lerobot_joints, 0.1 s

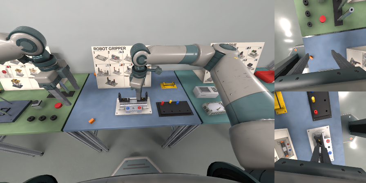R joints 92 22 -85 118 94 -94 -155, 480 -34 96, 0 0 -100, -94 33 0, 8. L joints 109 62 -95 127 104 -94 -26, 464 316 157, 0 0 -100, 100 0 0, 99. Torso joints 649. Base. Camera 134 -3 523, 67 -4 -74, -6 -100 0
{"right_j1.pos": 91.9, "right_j2.pos": 22.4, "right_j3.pos": -85.2, "right_j4.pos": 118.3, "right_j5.pos": 93.8, "right_j6.pos": -93.9, "right_j7.pos": -154.5, "right_grip.pos": 7, "left_j1.pos": 109.3, "left_j2.pos": 62.3, "left_j3.pos": -95.3, "left_j4.pos": 126.7, "left_j5.pos": 104.0, "left_j6.pos": -94.1, "left_j7.pos": -25.7, "left_grip.pos": 77, "t1.pos": 648.8, "forward.pos": 0.0, "left.pos": 0.0, "turn_left.pos": 0.0}

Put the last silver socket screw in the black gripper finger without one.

{"right_j1.pos": 91.7, "right_j2.pos": 22.4, "right_j3.pos": -85.4, "right_j4.pos": 118.3, "right_j5.pos": 93.6, "right_j6.pos": -93.8, "right_j7.pos": -154.5, "right_grip.pos": 0, "left_j1.pos": 109.3, "left_j2.pos": 62.3, "left_j3.pos": -95.3, "left_j4.pos": 126.7, "left_j5.pos": 104.0, "left_j6.pos": -94.1, "left_j7.pos": -25.7, "left_grip.pos": 77, "t1.pos": 648.8, "forward.pos": 0.0, "left.pos": 0.0, "turn_left.pos": 0.0}
